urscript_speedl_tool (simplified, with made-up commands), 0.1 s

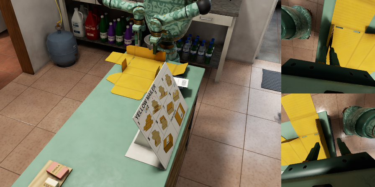R -8 838 1549, -2 100 -6, 36 6 93, 56. L 107 882 1470, -2 100 -5, -37 -5 -93, 11. Base. Camera 950, 1 65 76, 100 -1 0

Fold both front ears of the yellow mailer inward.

right: speedl(in_tool([0.143, 0.079, 0.059, -0.07, 0.02, 0.00]), a=5)
right: rq_move(117)
left: speedl(in_tool([0.000, 0.000, 0.000, 0.00, 0.00, 0.00]), a=5)
left: rq_move(255)
set_base([0.000, 0.000, 0.00])
